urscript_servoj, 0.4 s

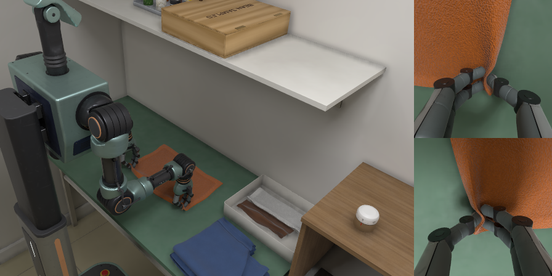R joints -5 -6 94 -1 -87 -1, 402 -188 22, 5 8 -100, 100 0 5, 0, tips 0 -10 146, 12 5 147, -12 6 146. L joints -5 -8 94 -3 -86 -1, 401 175 22, 6 -8 -100, -100 0 -6, 0, tips 0 13 146, 12 -5 147, -12 -5 146. Torso joints 838. Base. Camera -430 -1092 1243, 60 56 -58, 70 -71 4
servoj([-0.0811, -0.0967, 1.6474, -0.0162, -1.5154, -0.0103]) # right
rq_move(255) # right
set_thumb([0.000, -0.010, 0.146]) # right
set_index([0.012, 0.005, 0.147]) # right
set_middle([-0.012, 0.006, 0.146]) # right
servoj([-0.0894, -0.1373, 1.6490, -0.0573, -1.5026, -0.0189]) # left
rq_move(254) # left
set_thumb([0.000, 0.013, 0.146]) # left
set_index([0.012, -0.005, 0.147]) # left
set_middle([-0.012, -0.005, 0.146]) # left
set_torso([0.838])
set_base([0.000, 0.000, 0.0000])

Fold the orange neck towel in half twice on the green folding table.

servoj([-0.0427, -0.1014, 1.6754, -0.0209, -1.5805, -0.0077]) # right
set_thumb([0.000, 0.011, 0.135]) # right
set_index([0.012, -0.011, 0.139]) # right
set_middle([-0.012, -0.008, 0.140]) # right
servoj([-0.0510, -0.1408, 1.6759, -0.0612, -1.5676, -0.0185]) # left
rq_move(255) # left
set_thumb([0.000, -0.009, 0.136]) # left
set_index([0.012, 0.011, 0.139]) # left
set_middle([-0.012, 0.007, 0.140]) # left
set_base([0.000, 0.000, -0.0003])
